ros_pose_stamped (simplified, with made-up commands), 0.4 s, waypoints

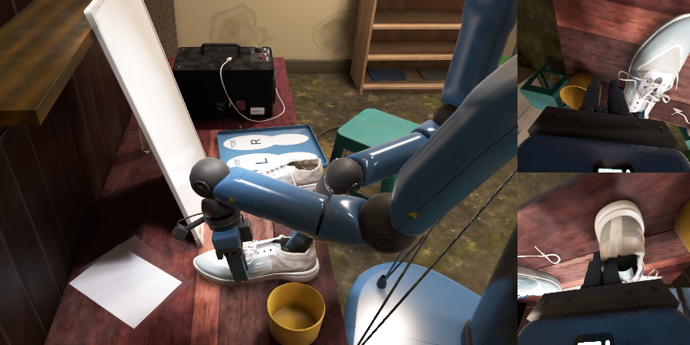R 394 15 57, 42 6 -91, -12 99 1, 8. L 477 172 107, -26 8 -96, 26 -95 -15, 19. Base. Camera 293 772 825, 19 -78 -60, -97 -25 1
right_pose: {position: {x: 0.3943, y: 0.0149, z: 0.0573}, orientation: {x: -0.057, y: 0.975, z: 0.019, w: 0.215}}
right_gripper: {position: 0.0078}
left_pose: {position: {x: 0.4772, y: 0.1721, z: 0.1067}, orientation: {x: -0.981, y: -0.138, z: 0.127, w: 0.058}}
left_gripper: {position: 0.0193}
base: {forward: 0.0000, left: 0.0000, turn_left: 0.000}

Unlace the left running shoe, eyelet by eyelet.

right_pose: {position: {x: 0.3942, y: 0.0136, z: 0.0536}, orientation: {x: -0.058, y: 0.976, z: 0.019, w: 0.211}}
right_gripper: {position: 0.0000}
left_pose: {position: {x: 0.4717, y: 0.1711, z: 0.1153}, orientation: {x: -0.984, y: -0.136, z: 0.101, w: 0.055}}
base: {forward: -0.0002, left: -0.0002, turn_left: 0.000}
